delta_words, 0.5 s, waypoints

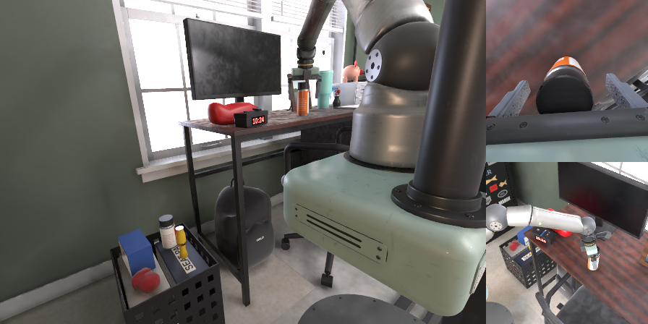R 274 23 1062, 1 98 18, 100 0 -1, 110. Base. Camera 872, -2 29 96, 100 6 0

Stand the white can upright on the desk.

R up 20 near 3 tipaway 0 B500499500
